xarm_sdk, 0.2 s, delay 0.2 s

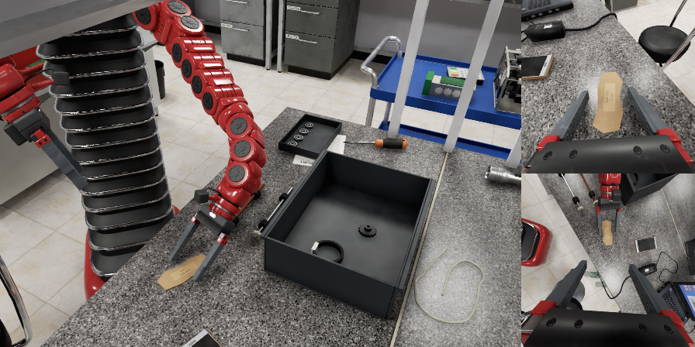R 675 -6 283, 17 40 -90, 95 17 26, 80. L 713 159 20, 36 -68 -64, -88 -47 0, 74. Camera 1351 131 732, -77 24 -59, 30 95 1
right.set_servo_cartesian([675.0, -6.4, 282.7, 164.0, -20.4, 105.9])
right.set_gripper_position(850)
left.set_servo_cartesian([713.0, 159.0, 19.7, -179.8, -50.4, -62.1])
left.set_gripper_position(786)

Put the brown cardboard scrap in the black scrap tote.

right.set_servo_cartesian([675.1, -6.4, 282.6, 164.0, -20.4, 105.9])
left.set_servo_cartesian([712.7, 158.2, 14.3, -179.7, -50.4, -62.1])
